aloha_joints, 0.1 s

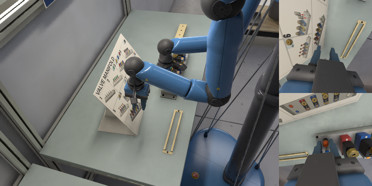R joints -48 5 95 0 -99 29, 340 71 68, 1 0 -100, 31 -95 0, 28. L joints 20 -12 125 0 -113 -92, 333 310 141, 1 0 -100, -95 -32 -1, 33. Torso joints 831. Base. Camera -110 828 953, 44 -52 -73, -82 -56 -9
[0.358, -0.203, 2.181, 0.000, -1.972, -1.606, 0.35, -0.835, 0.081, 1.651, -0.003, -1.725, 0.515, 0.29, 0.831, 0.000, 0.000, 0.000]

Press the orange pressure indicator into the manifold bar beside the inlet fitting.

[0.358, -0.204, 2.181, 0.001, -1.972, -1.607, 0.35, -0.835, 0.082, 1.665, -0.003, -1.742, 0.515, 0.29, 0.831, 0.000, 0.000, 0.000]
